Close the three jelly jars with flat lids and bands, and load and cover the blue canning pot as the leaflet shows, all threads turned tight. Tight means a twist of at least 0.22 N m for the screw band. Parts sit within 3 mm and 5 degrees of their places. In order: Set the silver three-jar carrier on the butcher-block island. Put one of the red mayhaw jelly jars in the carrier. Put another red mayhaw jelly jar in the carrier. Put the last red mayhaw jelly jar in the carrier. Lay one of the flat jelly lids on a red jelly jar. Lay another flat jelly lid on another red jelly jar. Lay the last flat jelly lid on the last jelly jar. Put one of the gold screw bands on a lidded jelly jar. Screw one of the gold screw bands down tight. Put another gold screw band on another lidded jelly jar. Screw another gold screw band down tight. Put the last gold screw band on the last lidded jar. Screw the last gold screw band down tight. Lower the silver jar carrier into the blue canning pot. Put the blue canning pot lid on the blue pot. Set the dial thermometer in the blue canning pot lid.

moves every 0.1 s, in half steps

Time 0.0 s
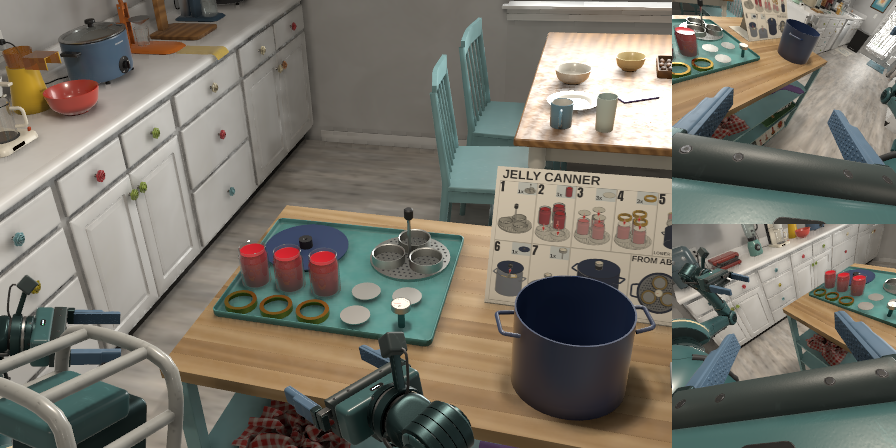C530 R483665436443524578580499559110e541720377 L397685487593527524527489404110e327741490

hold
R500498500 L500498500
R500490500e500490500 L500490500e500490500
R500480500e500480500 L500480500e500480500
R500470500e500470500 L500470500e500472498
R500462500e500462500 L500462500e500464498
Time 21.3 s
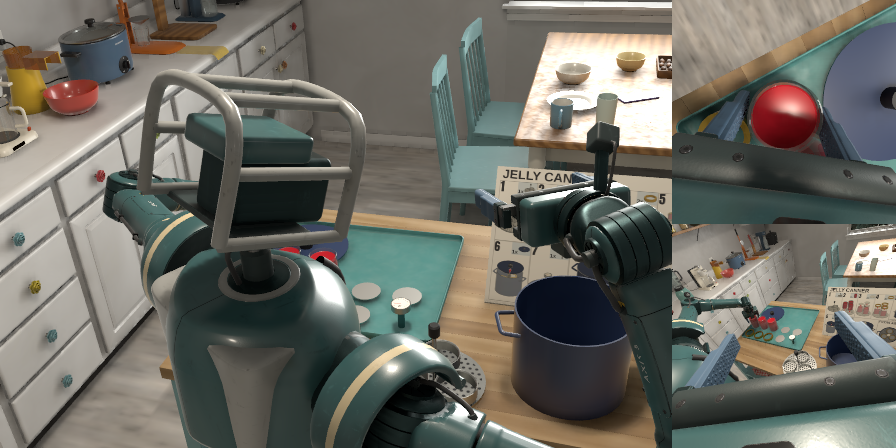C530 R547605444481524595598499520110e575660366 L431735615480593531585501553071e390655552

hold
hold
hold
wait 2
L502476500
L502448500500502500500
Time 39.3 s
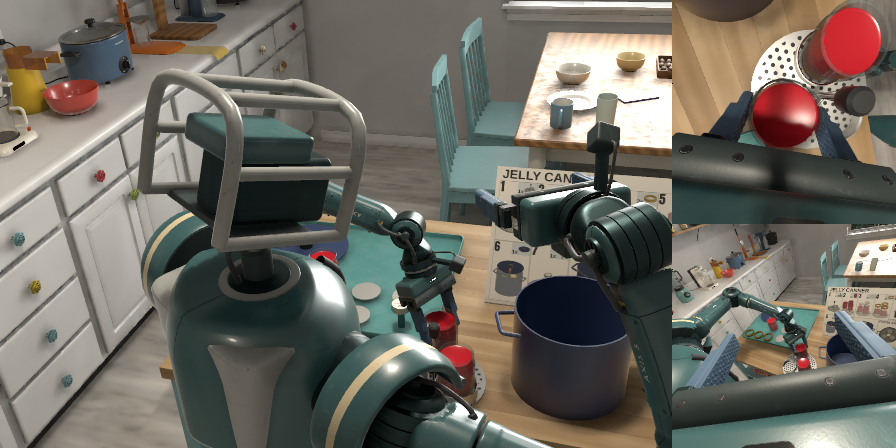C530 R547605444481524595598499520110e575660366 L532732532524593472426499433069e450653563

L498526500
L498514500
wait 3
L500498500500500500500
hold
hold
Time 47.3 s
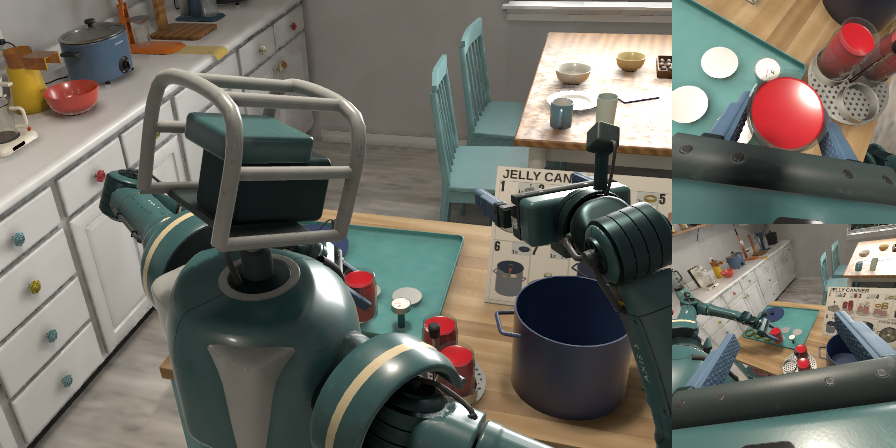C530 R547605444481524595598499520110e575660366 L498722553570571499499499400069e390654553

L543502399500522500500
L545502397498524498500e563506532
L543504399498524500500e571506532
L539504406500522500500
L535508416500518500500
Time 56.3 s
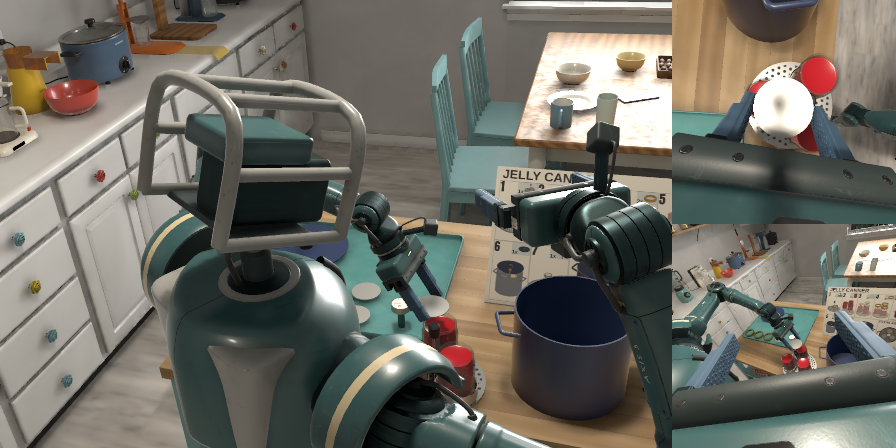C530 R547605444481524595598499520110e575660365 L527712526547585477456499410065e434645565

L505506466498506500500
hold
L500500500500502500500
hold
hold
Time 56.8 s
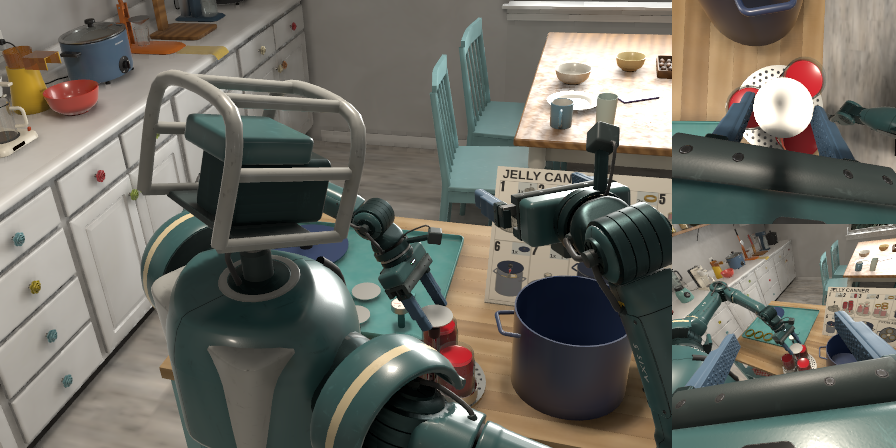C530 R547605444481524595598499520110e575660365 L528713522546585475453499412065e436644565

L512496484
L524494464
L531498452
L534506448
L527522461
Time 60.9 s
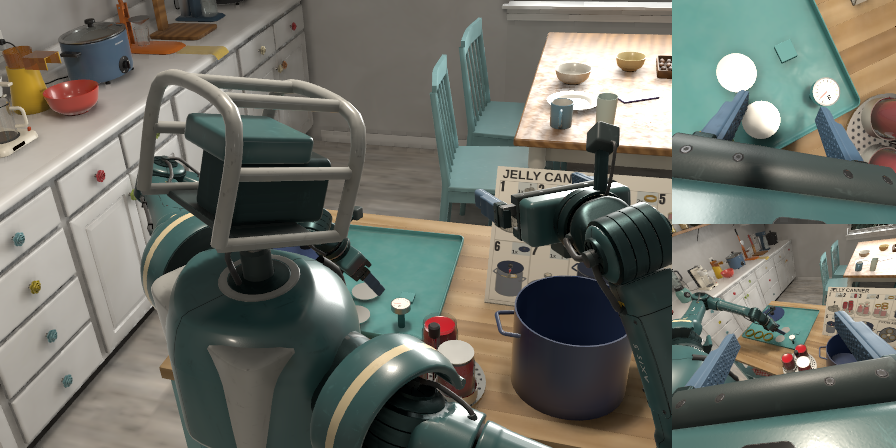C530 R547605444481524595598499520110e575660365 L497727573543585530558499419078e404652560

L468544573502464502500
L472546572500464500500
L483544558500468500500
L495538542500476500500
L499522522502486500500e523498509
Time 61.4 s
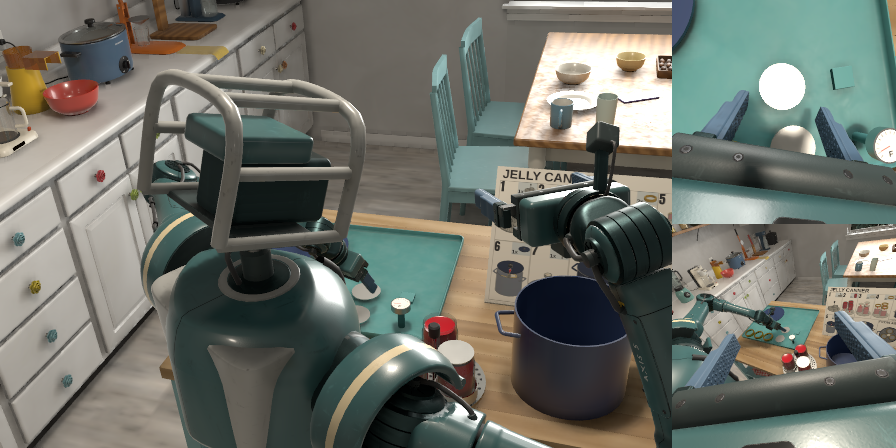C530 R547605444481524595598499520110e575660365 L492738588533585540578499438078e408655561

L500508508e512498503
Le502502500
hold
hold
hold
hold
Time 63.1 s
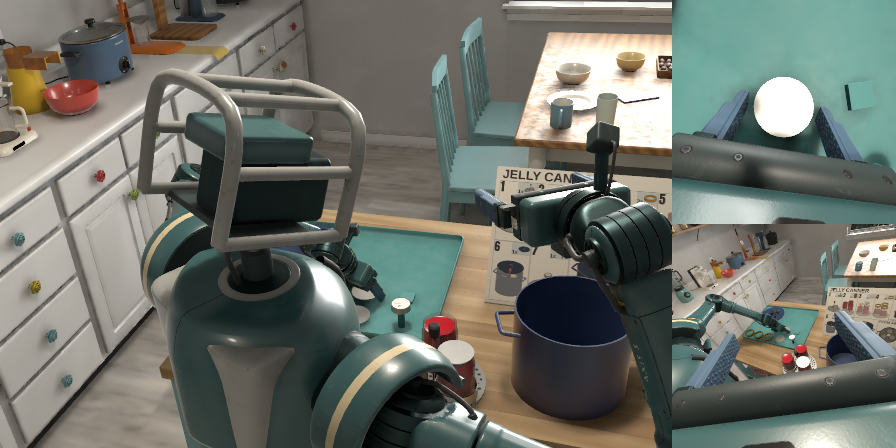C530 R547605444481524595598499520110e575660365 L497748594532585541579499439077e418659563

hold
hold
hold
hold
L500478498
L504454491e488478499
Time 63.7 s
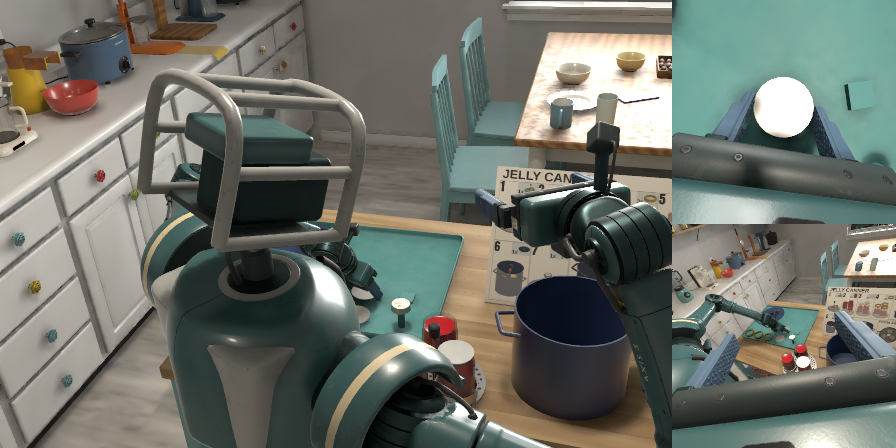C530 R547605444481524595598499520110e575660365 L497747594532586541579499439065e417658563

L511438470e486474499
L516436446e492482498
L521444431e500488500
L525452424e514490503
L526458418e521490505
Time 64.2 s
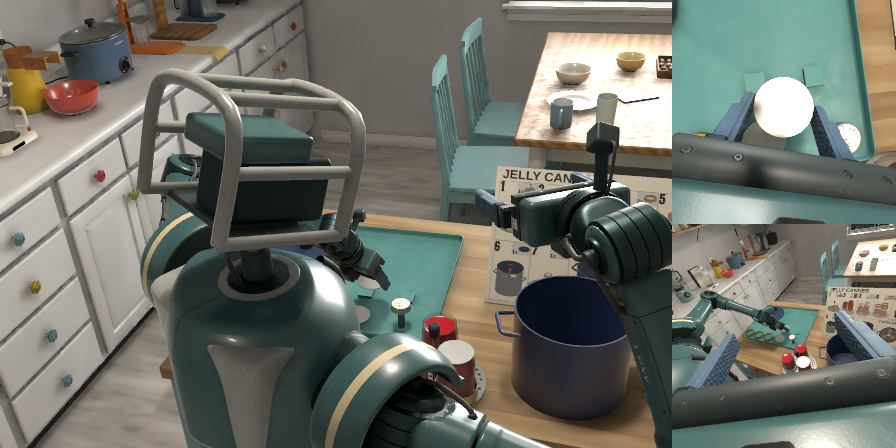C530 R547605444481524595598499520110e574660365 L501731579532585541579500439065e415653563

L527462416e531492507
L529466414e543492507
L529468412e552492507
L531470413e562492505
L531474415e567494504
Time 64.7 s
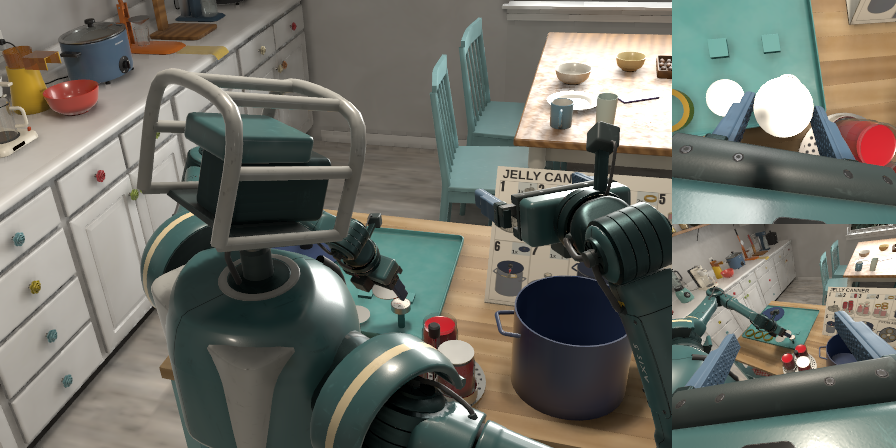C530 R547605444481524595598499520110e574660365 L509721556532585541579500439065e427650565

L529478416e574494500
L529482422
L526486438
L520494455
L511498476
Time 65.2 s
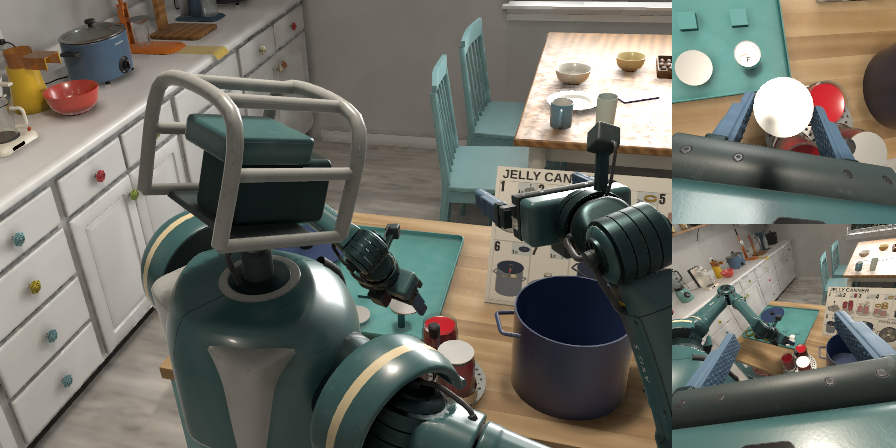C530 R547605444481524595598499520110e575660365 L515717539532585541579500439065e445650564

hold
hold
hold
L519502496
L541504489
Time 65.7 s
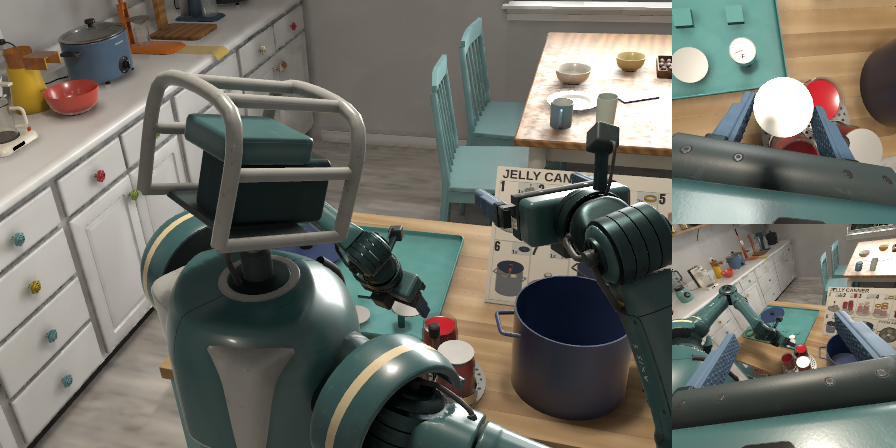C530 R547605444481524595598499520110e575660365 L518717536532585541579500439065e448650564

L554508485
L557512484
L546516488e549504484
L530516492
L513514495
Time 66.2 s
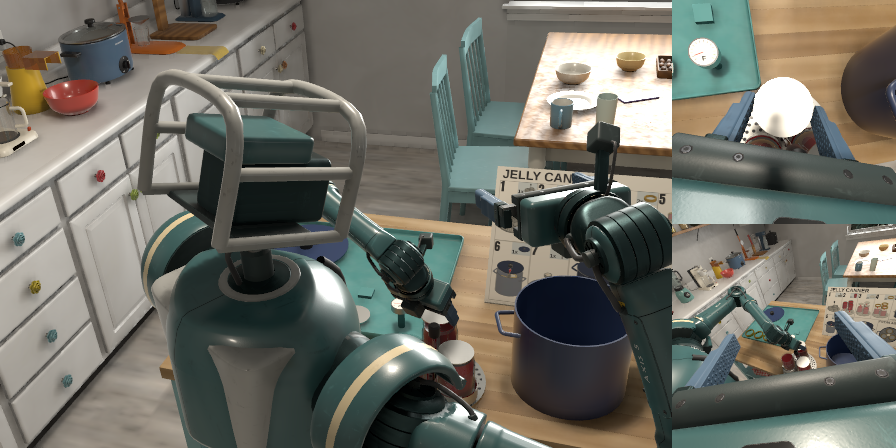C530 R547605444481524595598499520110e575660365 L530721533532585541579500439065e461652560

L502514498
L500512500
L500510500
L500510500
L500510500
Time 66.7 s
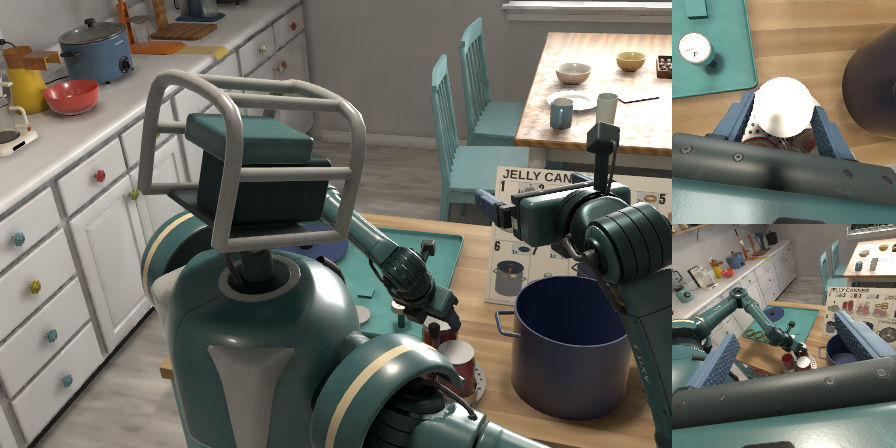C530 R547605444481524595598499520110e575660365 L531724533532585541579500439065e462654560

L500506500
hold
hold
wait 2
L500502500502500500510
hold
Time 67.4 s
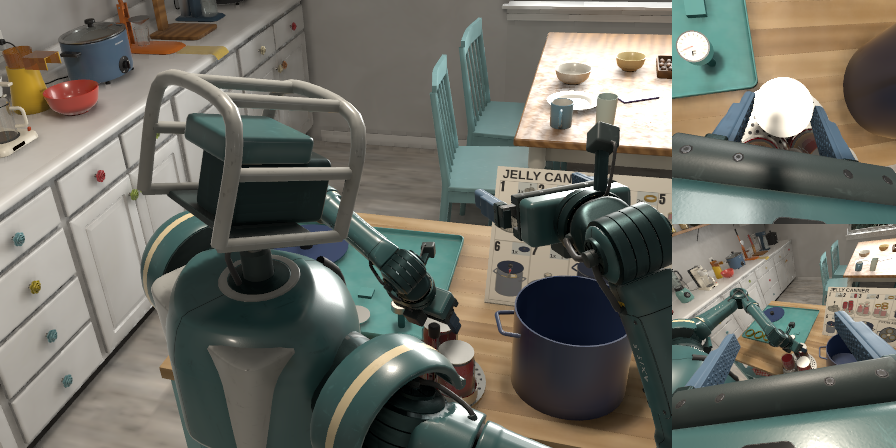C530 R547605444481524595598499520110e575660365 L531725533532585541579500439065e462654560

hold
hold
L498494500
L493474496500496500500
L484456497500492500503
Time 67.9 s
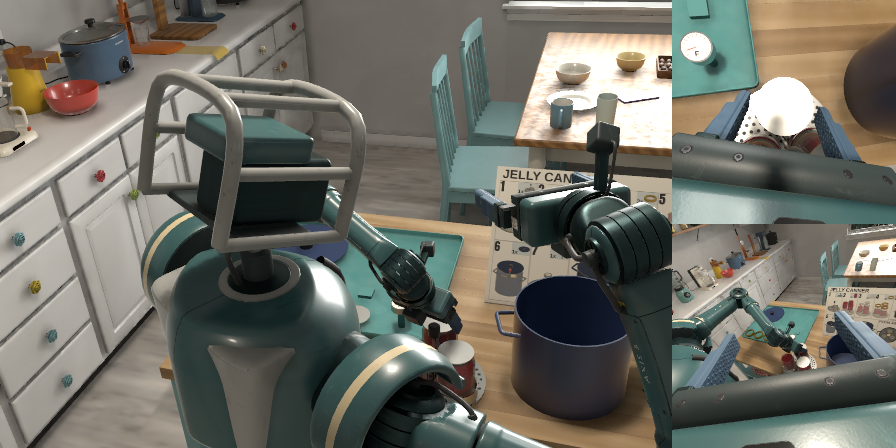C530 R547605444481524595598499520110e575660365 L530723533531585542580501439075e462653560

L461452508500484500500
L435464525500476500500
L419486544500470500500e436490519
L412508556500466500500e426500519
L413524563500466500500e421508515
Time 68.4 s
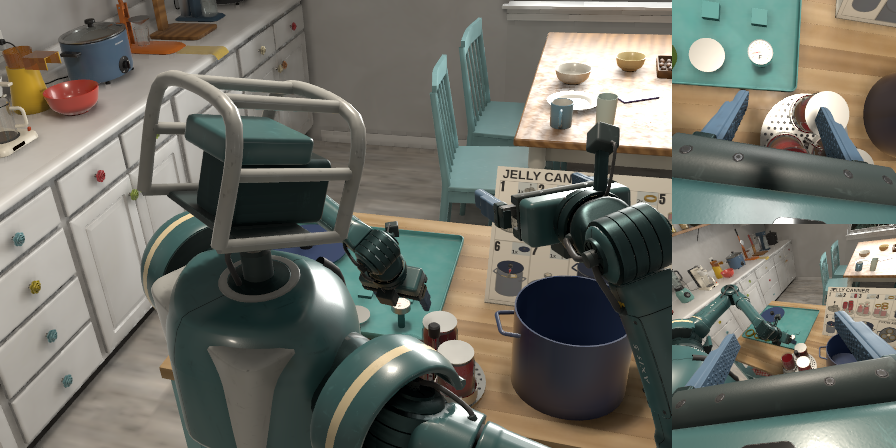C530 R547605444481524595598499520110e575660365 L513716541521585548591500459078e448650564

L418534564500466500500e424512512
L427546564500466500500
L433554565500466502500
L445560566500468502500
L456564562500470500500
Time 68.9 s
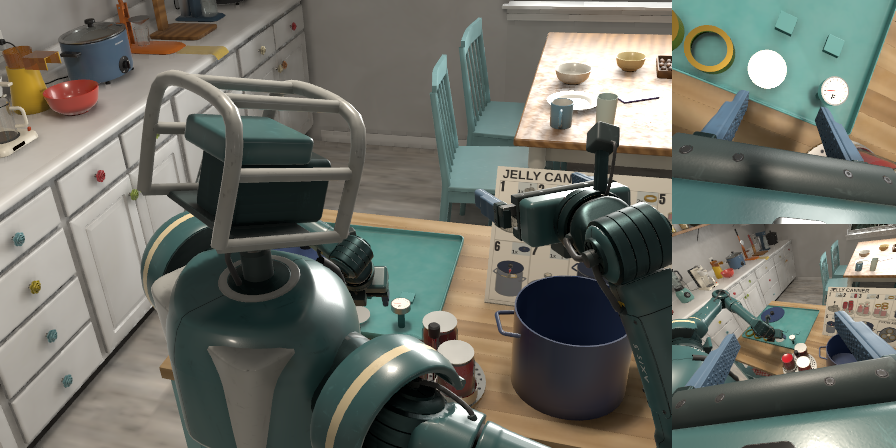C530 R547605444481524595598499520110e575660365 L494729558505585552599500490078e430656565

L471556549500476500500
L484544535500482500500
L496526520500490500500
hold
hold
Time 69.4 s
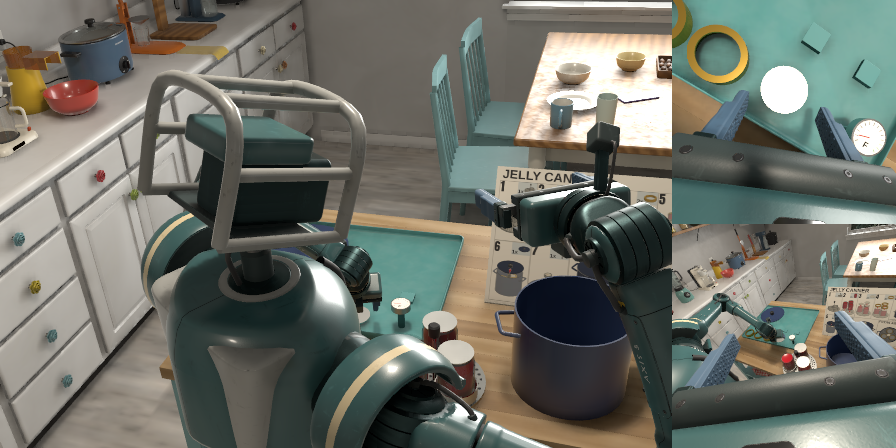C530 R547605444481524595598499520110e575660365 L490738566498585552600500504078e429660565

L500498500
hold
hold
L500516510e506500499
L499530522e506504499
L498538526
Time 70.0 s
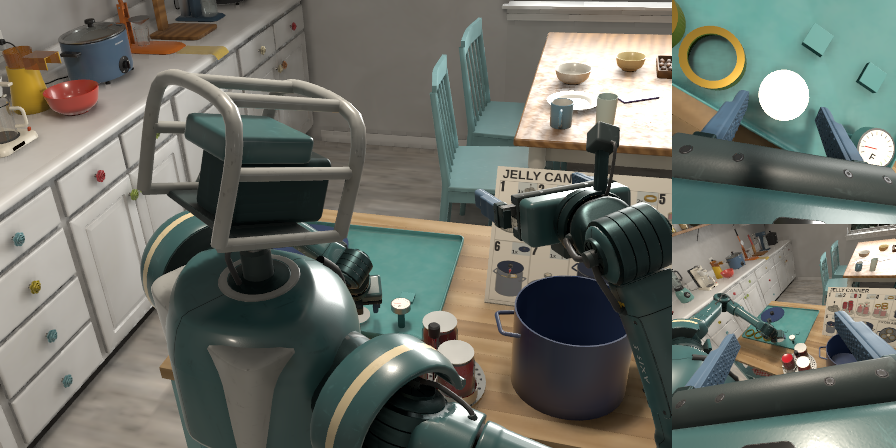C530 R547605444481524595598499520110e575660365 L490742569498585552600501504078e429660565

L499536524
L500528520
L499520514
hold
hold
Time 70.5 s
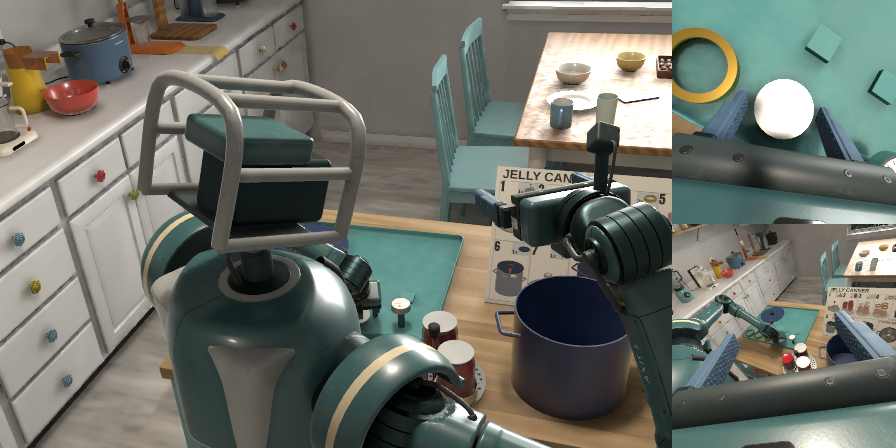C530 R547605444481524595598499520110e575660365 L489748573498585552600501504078e429662565

L500500500
L500500500502500500485
hold
hold
hold
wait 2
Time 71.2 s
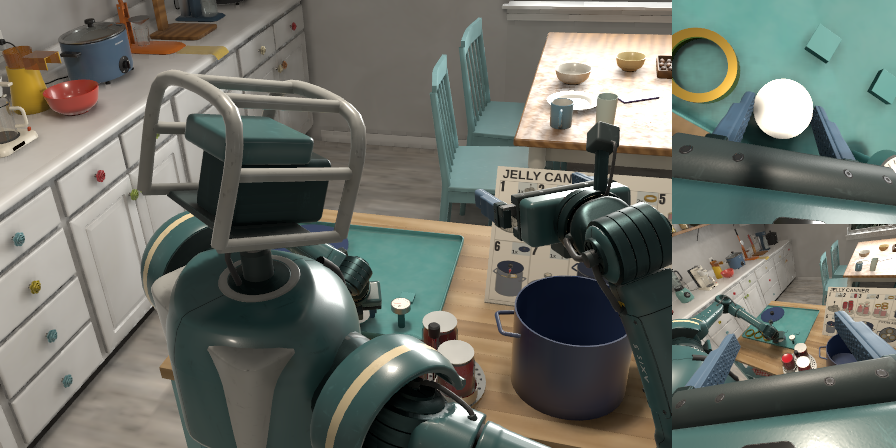C530 R547605444481524595598499520110e575660365 L489748573497585553600501504065e430662565

L500474498500502500500
L504448493500506500500
L506428475500512500500
L508424453500518500500e483466502
L513430433500520500500e502470502
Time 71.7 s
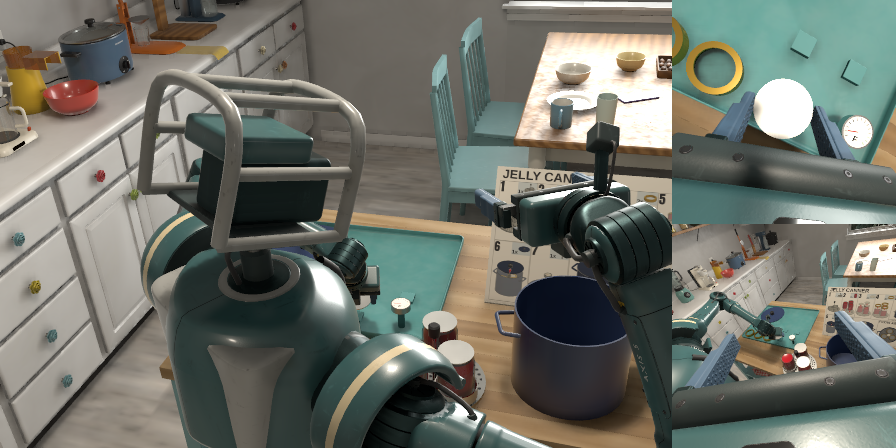C530 R547605444481524595598499520110e575660365 L491732566504585553600500493065e426657565

L516440419500522500500
L518454410500522500500
L519462406500520500500
L519468404500520502500
L519474402500520502500e579494497
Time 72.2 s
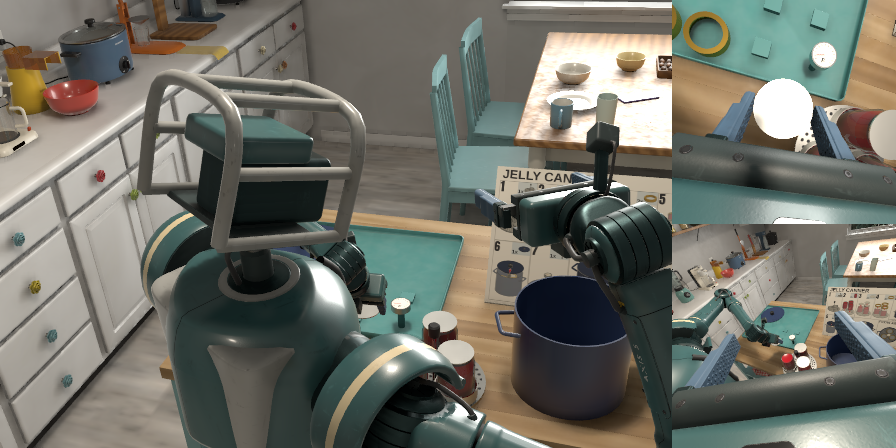C530 R547605444481524595598499520110e575660365 L496721541514585551596501473065e436654565

L519480402500520500500e588498491
L521482402500520500500e596500484
L520486408500520500500
L521490414500518500500e594498472
L519498432498514500500e578486472
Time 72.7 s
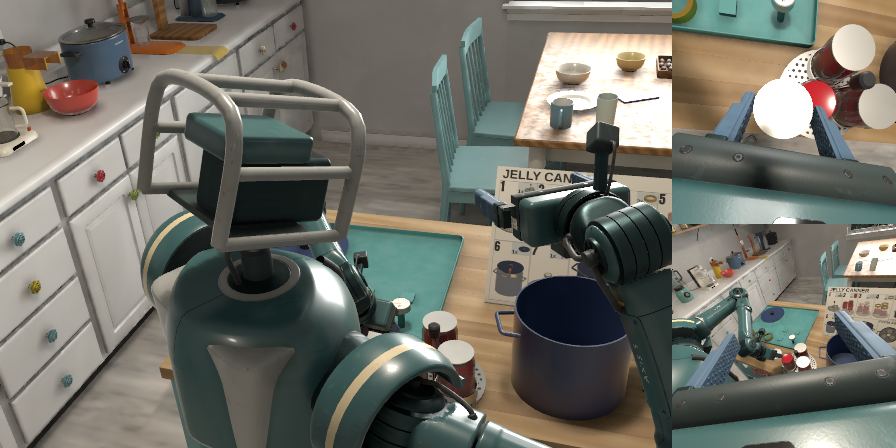C530 R547605444481524595598499520110e575660365 L501717516523585548590500456065e461654560

L516500456500510500500e554488477
L509500479e527494488
L503502495
L500502500498500502500
hold
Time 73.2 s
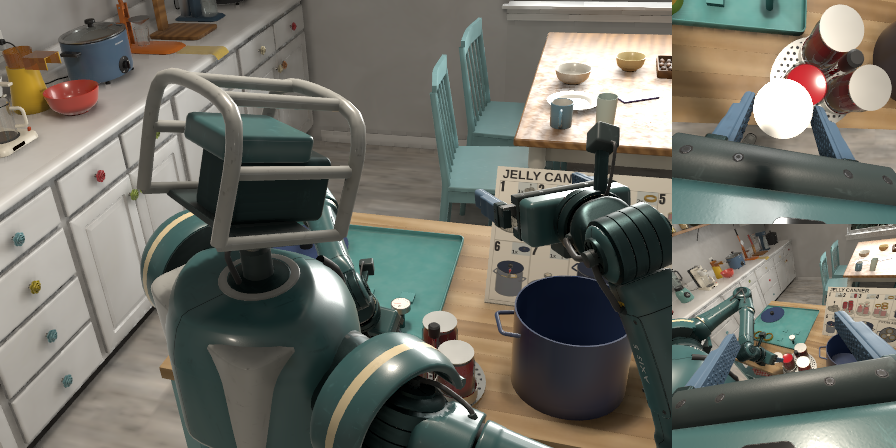C530 R547605444481524595598499520110e574660365 L502717512524585547589501454065e469652557

hold
L517502508
L533504516
L543506520
L545510520
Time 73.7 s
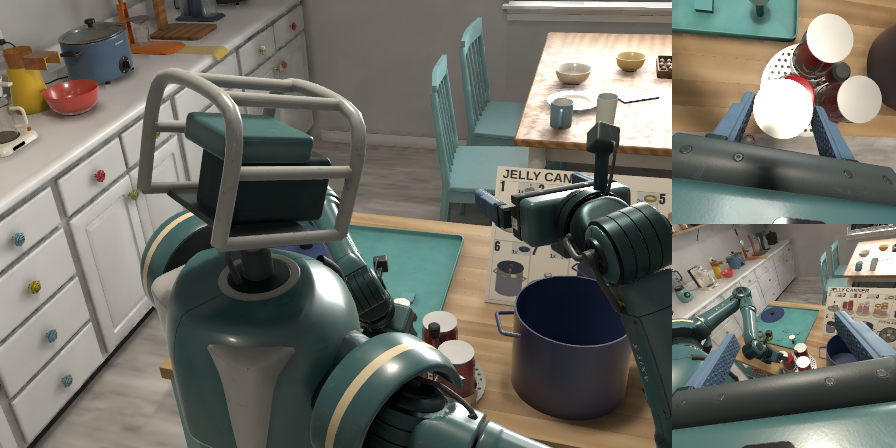C530 R547605444481524595598499520110e574660365 L510718516524585547589501454065e468652557

L535514516
L522516511500502498500
L511514506
L502512500
L500512500
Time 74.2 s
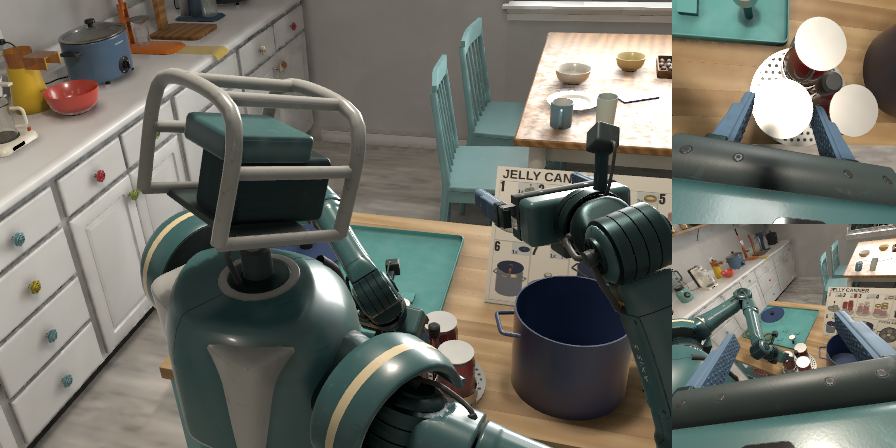C530 R547605444481524595598499520110e574660365 L514722518525585547588500453065e468654557

L500510500
L500510500
L500510500
L500508500
hold
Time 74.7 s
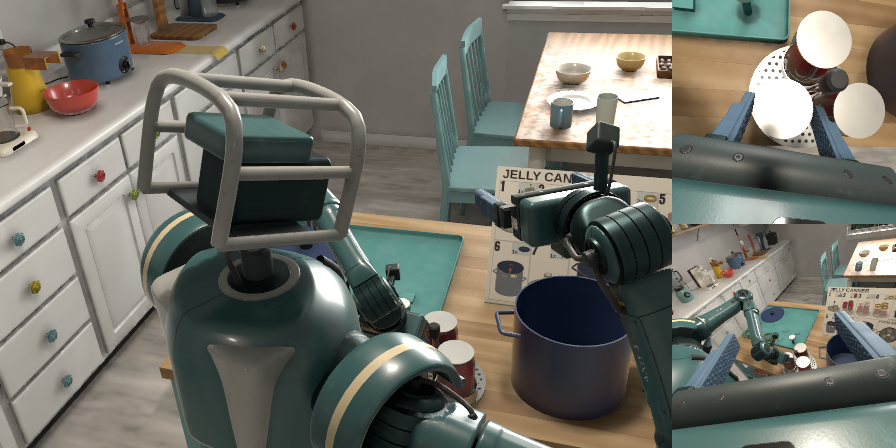C530 R547605444481524595598499520110e574660365 L514724518525585547588500453065e468655557

hold
hold
L498500498500500500510
hold
L500500500
hold
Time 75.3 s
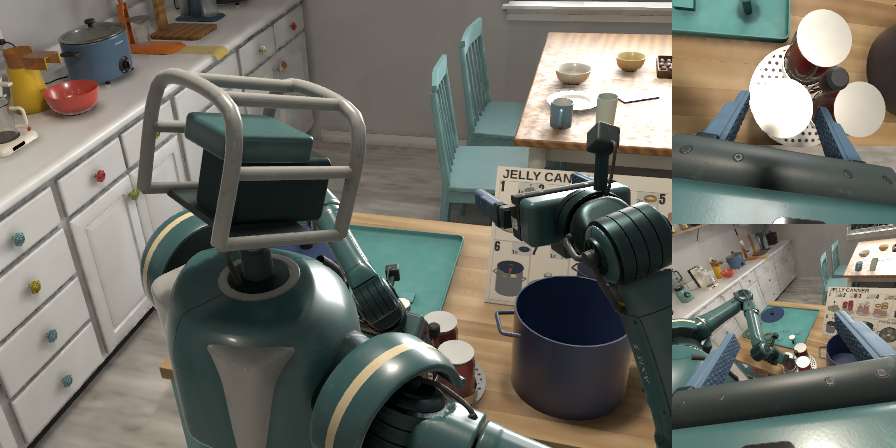C530 R547605444481524595598499520110e574660365 L514724517525585547588500453075e469656556

L500496500
L497478497500498502500e502484500
L490462500498494502500e495472505
L476462523491486502500
L460474553487478505509
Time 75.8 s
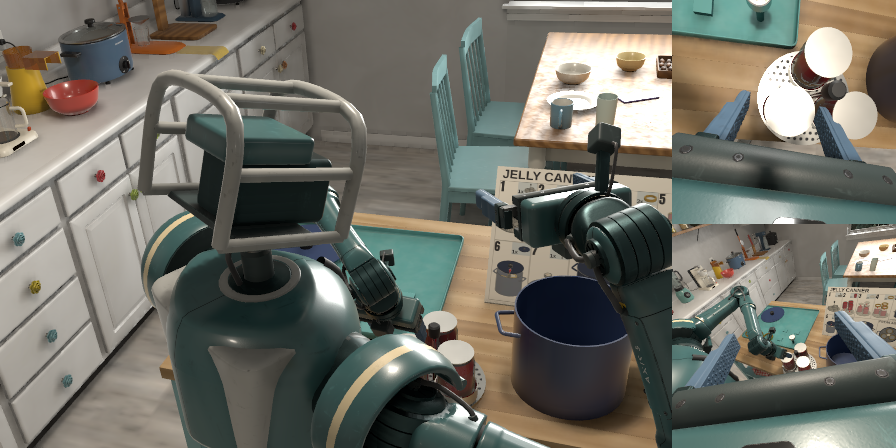C530 R547605444481524595598499520110e575660365 L510717521520587545591500460075e465651558

L449492575484472507500
L444506586482470506500
L442516588480470506500e376500522
L440520587481468504500e381500511
L441524583481468502500e391504501
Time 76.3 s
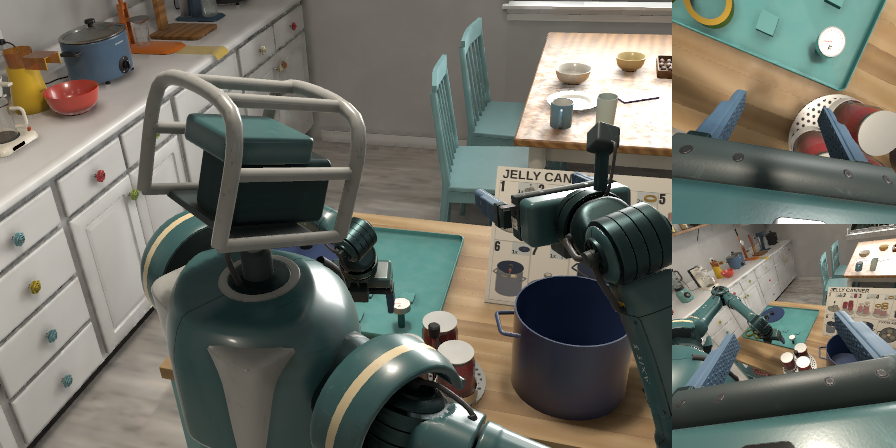C530 R547605444481524595598499520110e575660365 L495720543504595532599500487084e434650565

L441526581481470502500
L439530581479470502500
L440532579480470500500
L438534577482468498500
L439534575482468498500
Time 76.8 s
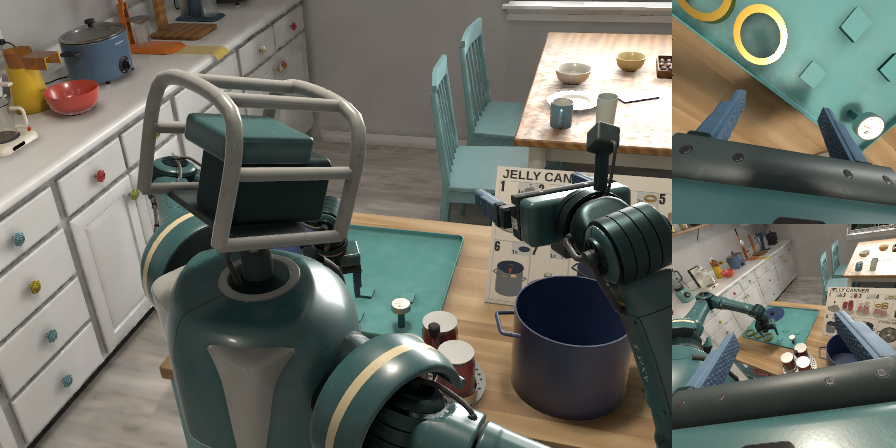C530 R547605444481524595598499520110e575660365 L478729564498599513599500517084e409653562

L439538571482470496500
L443540565483472494500
L454540549485476495500
L470534532490482498500
L486520517496490499500
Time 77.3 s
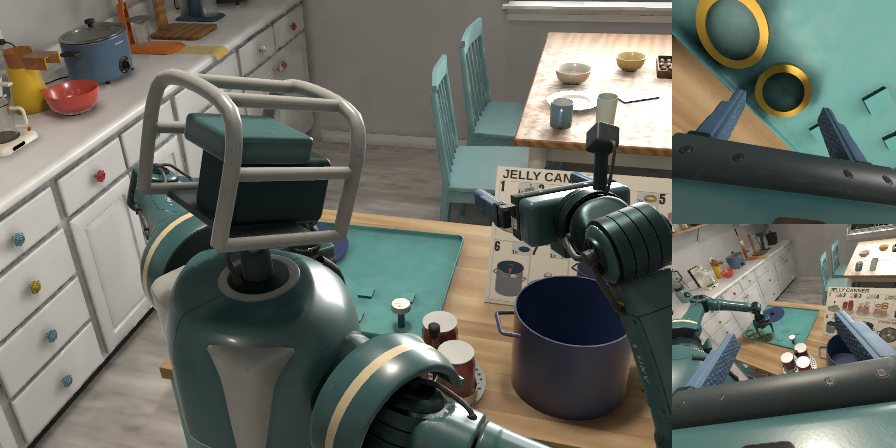C530 R547605444481524595598499520110e575660365 L466739578500600500593500538084e400655558

L497508505
L498500500500500500500
hold
L502502500
L502516498
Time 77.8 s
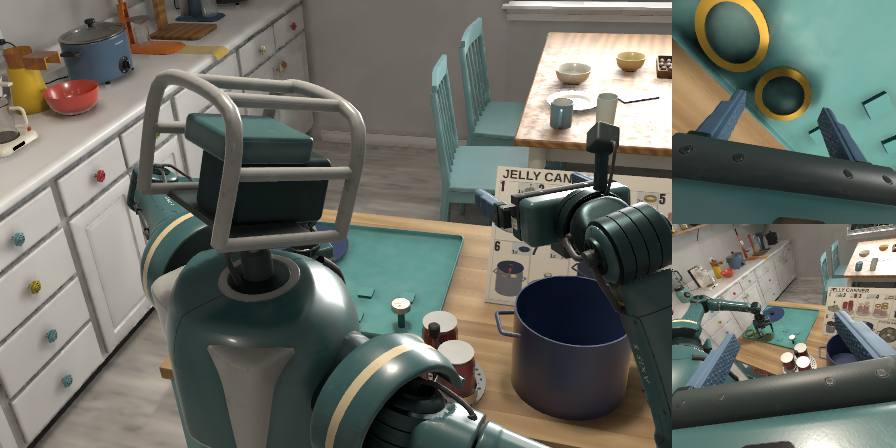C530 R547605444481524595598499520110e575660365 L466740578500600500592500538084e400655558

L501530496
L499536496498500500500
L500536500e517500508
L500528500e513502505
L502518500e509502504
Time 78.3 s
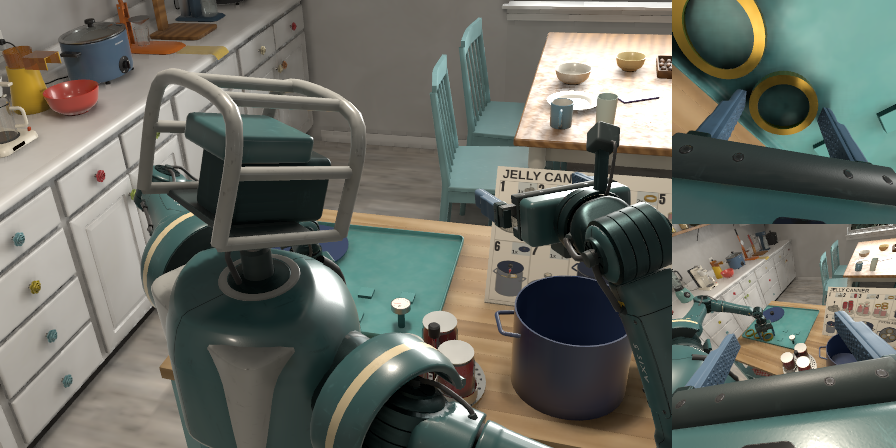C530 R547605444481524595598499520110e574660365 L466748578500600499592501538084e403656559

L498512500e502502500
hold
hold
L500500500500502500477
hold
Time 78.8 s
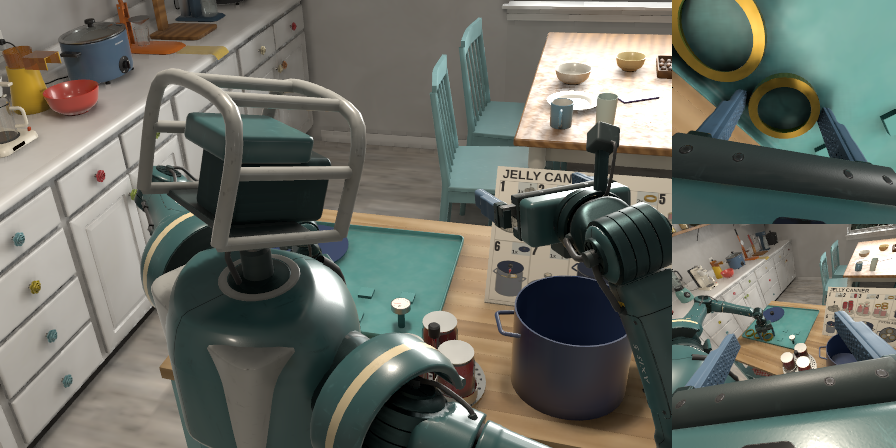C530 R547605444481524595598499520110e574660365 L466749578500600499593500537079e404657559

hold
hold
hold
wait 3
L500474498500498500500
L505448495
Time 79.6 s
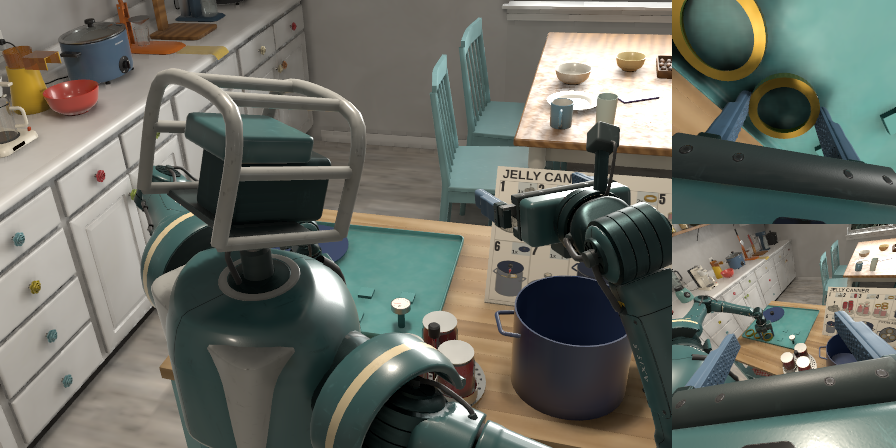C530 R547605445481524595598499520110e574660365 L466747577500600499593500538073e403656559

L527434481500494500500
L550432466500490502500
L569436454500488502500
L578446445500488500500
L578454441500488500500e561486522
